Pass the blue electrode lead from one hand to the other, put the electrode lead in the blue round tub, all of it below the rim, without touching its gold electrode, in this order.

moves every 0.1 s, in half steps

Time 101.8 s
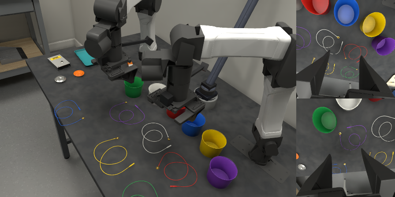C540 R491619416501600500563499423075 L535618378499600502563502422075

R500500500500500500496
R488504497498498501500
R471508492496492501491
R446518486498486501500
R421528479499480502491
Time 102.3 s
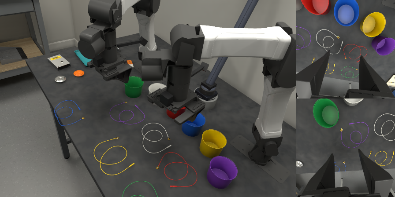C540 R484621416501600499568499427053 L535618378499600502563502422075

R406536473499474502500
R400538471499470502491
R400542471499470502500
R400548471499470502492
R400556473500468500500
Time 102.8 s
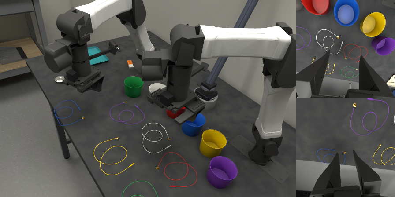C540 R462631410500600499584499446036 L535618378499600502563502422075

R399560475502466501491
R405562477502464501500
R416560480502462501497
R433550486502466501500
R455536492502476501500
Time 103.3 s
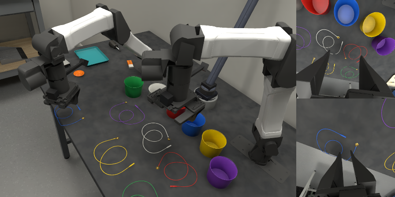C540 R443643405500600499596500473024 L535618378499600502563502422075

R472520497502486501500
R485512502
hold
hold
R495510505
R495520505
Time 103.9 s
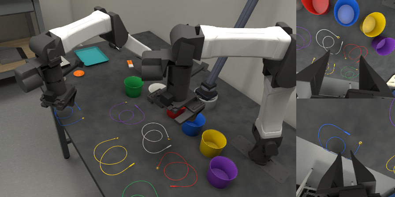C540 R441644404499600498597500477024 L535618378499600502563502422075

R493532502504502501500
R493550504
R494564507504502501500
R497564505
R497556505
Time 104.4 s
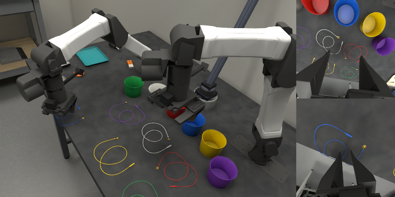C540 R440653403498600499597501477024 L535618378499600502563502422075

R493540504
R495532503
R497526503
R497524505504502501476
hold
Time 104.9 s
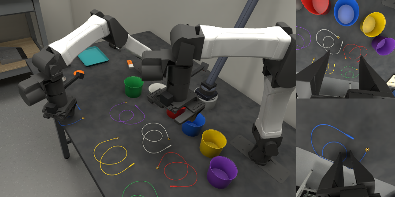C540 R439656403497600498597503477011 L535618378499600502563502422075

hold
hold
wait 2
R507498506495498497500 L496492501500506508500
R511470505486494496500 L489482503499512518500
R520426503475490500500 L482466504499518527500
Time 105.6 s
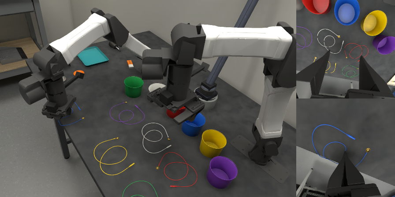C540 R440655404498600496598501478000 L533617378495600502560505420075

R522384495464488503500 L480456505499524533500
R521358491457488505500 L478452506500528537500
R521354491457486507500 L473448507500528539497
R526364497461486506500 L475450510500528539500
R529374501464486503500 L474454512500528537500
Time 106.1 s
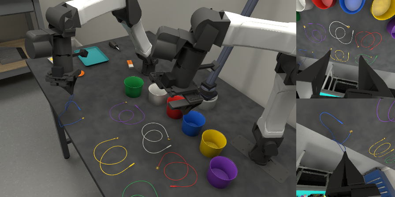C540 R445626402496594466599500489000 L528608378469595504540517410072

R524374502465486499500 L474456512502528538500
R516366500465486501500 L476460512503528536500
R516354496462486504500 L476460512501528535500
R526350497459484506500 L476460514501528535497
R539356494459484506500 L476462512501526535500
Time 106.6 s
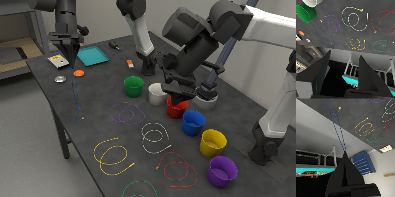C540 R450598401502581441600499501000 L521598380445583513514525404069

R552370493462484504500 L478464511501528535500
R564394492468482502500 L477464508501528535500
R574424495474480497500 L478464506501526535500
R589446491479478494500 L478466506501526535500
R601460488481474495500 L480466507500526537497
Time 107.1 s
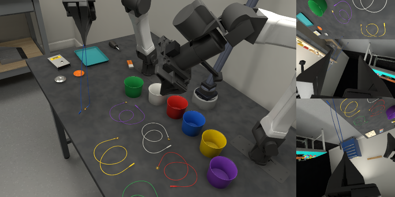C540 R464577398512565425599500515000 L515591382429565527486525404069

R606472485481474495500 L481468507500526537500
R602484484481474493500 L481468507501526535500
R595490486479476492500 L481470507501528535500
R584494487479476492500 L481472507501526535500
R573492490481474493500 L483474508500526537500
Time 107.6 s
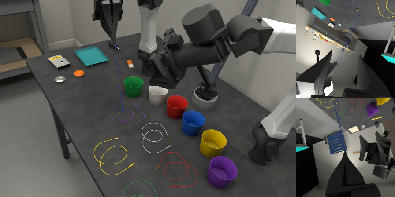C540 R486574394531553421594498535000 L510585384421543543460517410066

R560492491481474495500 L483474508500526537500
R547492494485480496500 L486478507498526537500
R538492498488486497500 L488480505499526535497
R525490498492490500500 L493486504499520529500
R515492500494494500500 L497488503499514520500
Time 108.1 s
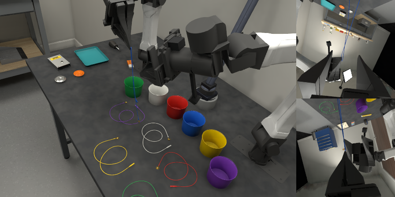C540 R495574392543544421588498547000 L505580385422521559440503420063

hold
L502496499500504506500
hold
hold
hold
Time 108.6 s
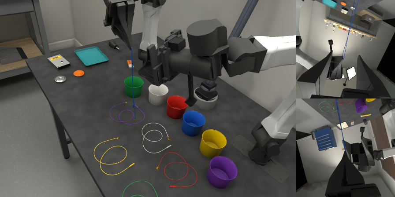C540 R495574392543544421588498547000 L505580386423518561438501422063

hold
hold
hold
hold
hold
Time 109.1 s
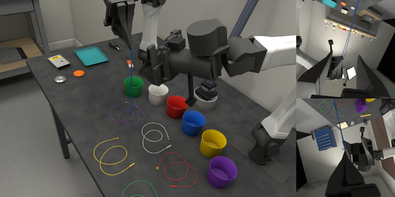C540 R495574392543544421588498547000 L505580386423518561438501422063

hold
hold
hold
hold
hold
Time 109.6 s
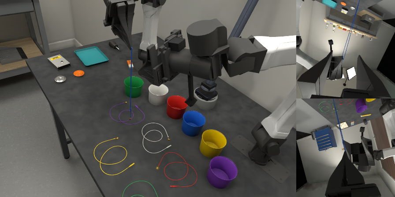C540 R495574392543544421588498547000 L505580386423518561438501422063

hold
hold
hold
hold
hold
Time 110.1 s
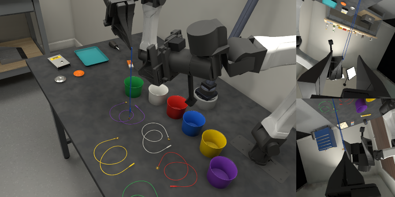C540 R495574392543544421588498547000 L505580386423518561438501422063

hold
hold
hold
hold
hold
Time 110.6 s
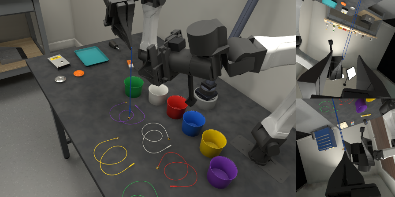C540 R495574392543544421588498547000 L505580386423518561438501422063

hold
hold
hold
hold
hold
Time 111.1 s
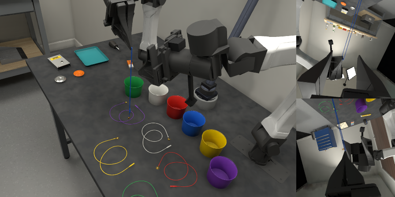C540 R495574392543544421588498547000 L505580386423518561438501422063

hold
hold
hold
hold
hold
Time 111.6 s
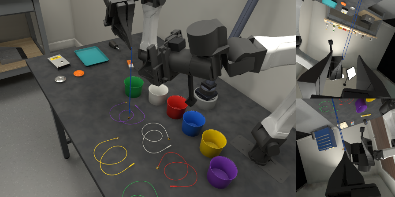C540 R495574392543544421588498547000 L505580386423518561438501422063

hold
hold
hold
hold
hold
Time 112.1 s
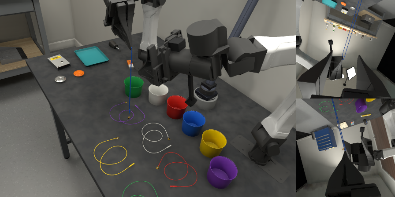C540 R495574392543544421588498547000 L505580386423518561438501422063

hold
hold
hold
hold
hold
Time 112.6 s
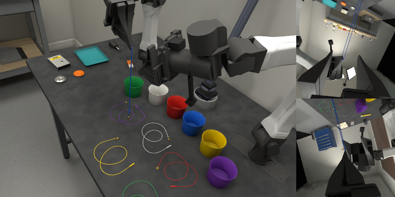C540 R495574392543544421588498547000 L505580386423518561438501422063

hold
hold
hold
hold
hold
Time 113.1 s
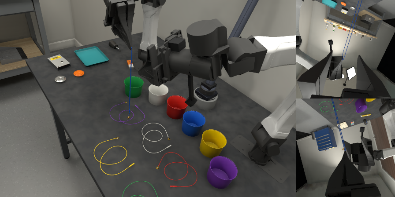C540 R495574392543544421588498548000 L505580386423518561438501422063

hold
hold
hold
hold
hold
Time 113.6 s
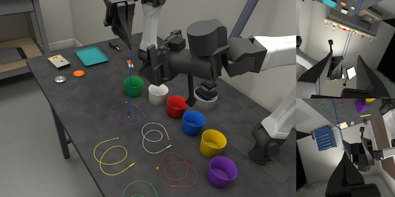C540 R496574392543544422588498548000 L505580386423518561438501422063

hold
hold
hold
R508492502
hold
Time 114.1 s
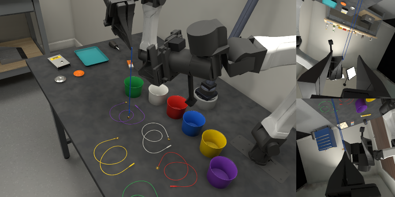C540 R496574392543544421588498548000 L505580386423518561438501422063

hold
hold
hold
hold
hold
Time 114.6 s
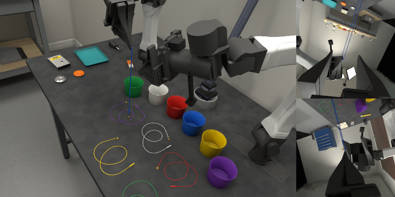C540 R496574392543544421588498548000 L505580386423518561438501422063

hold
hold
hold
hold
hold
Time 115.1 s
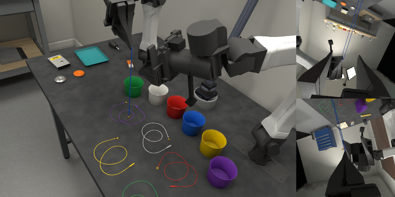C540 R496574392543544422588498548000 L505580386423518561438501422063

hold
hold
hold
hold
hold
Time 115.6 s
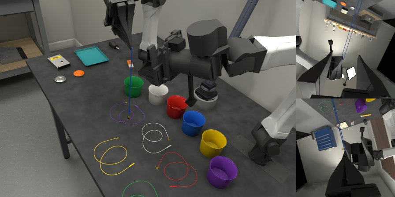C540 R496574392543544422588498548000 L505580386423518561438501422063

hold
hold
hold
hold
hold
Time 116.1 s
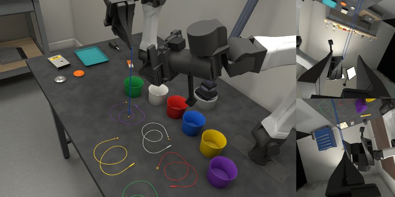C540 R496574392543544422588498548000 L505580386423518561438501422063

L494498509
L481500518
L461506529
L448508540
L448504540
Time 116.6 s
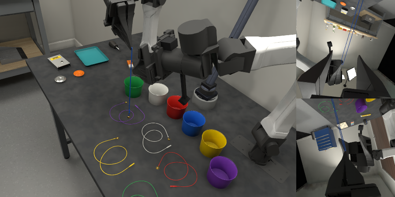C540 R496574392543544422588498548000 L500582391424518562437501422063

L456498532501500504482
L465494524
L473494518
L480494511
hold
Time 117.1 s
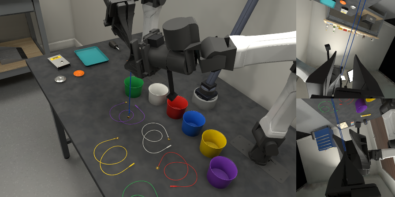C540 R496574392543544422588498548000 L494583396424517562437500423045

hold
L491494502499498502460
L491494502499498502460
L493494502500500500466
hold
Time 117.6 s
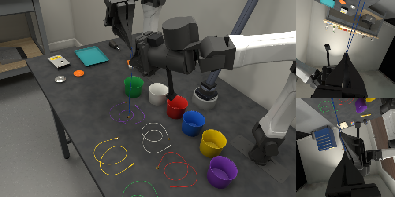C540 R496574392543544422588498548000 L493582396424517562437500422000

hold
hold
hold
hold
hold
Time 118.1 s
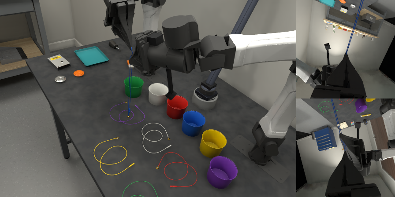C540 R496574392543544422588498548000 L493582396424517562437499422000

hold
hold
hold
hold
hold
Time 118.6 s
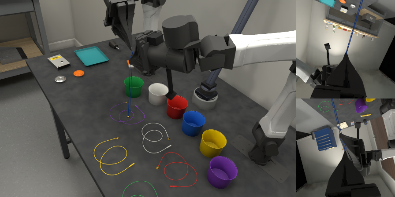C540 R496574392543544422588498548000 L493582396424517562437499422000

hold
hold
hold
hold
hold
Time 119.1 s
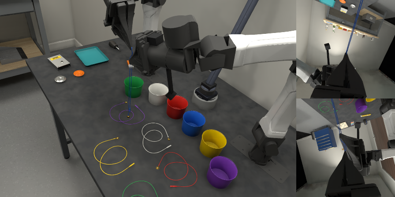C540 R496574392543544422588498548000 L493582396424517562437499422000

hold
hold
hold
hold
hold
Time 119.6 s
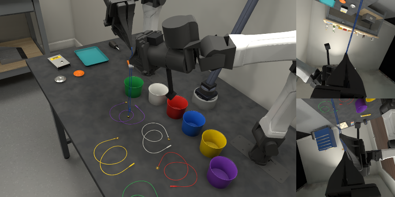C540 R496574392543544422588498548000 L493582396424517562437499422000

hold
hold
hold
hold
hold
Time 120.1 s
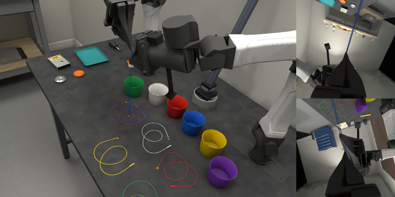C540 R496574392543544422588498548000 L493582396424517562437499423000

hold
hold
hold
hold
hold
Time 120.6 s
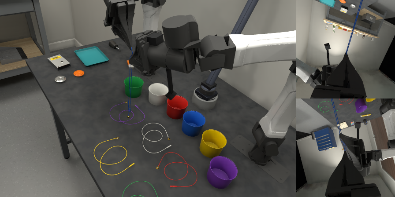C540 R496574392543544422588498548000 L493582396424517562437499423000

hold
hold
hold
hold
hold
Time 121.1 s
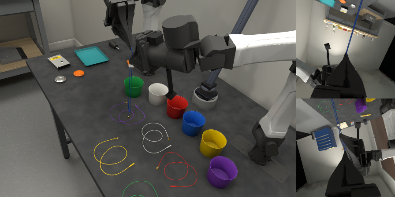C540 R496574392543544422588498548000 L493582396424517562437499423000

hold
hold
hold
hold
hold
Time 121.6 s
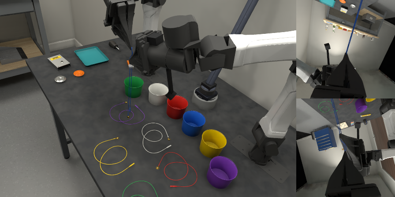C540 R496574392543544422588498548000 L493582396424517562437499423000

hold
hold
hold
hold
hold
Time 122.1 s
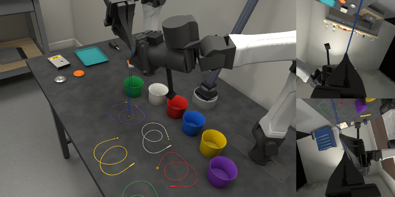C540 R496574392543544422588498548000 L493582396424517562437499423000

hold
hold
hold
hold
hold
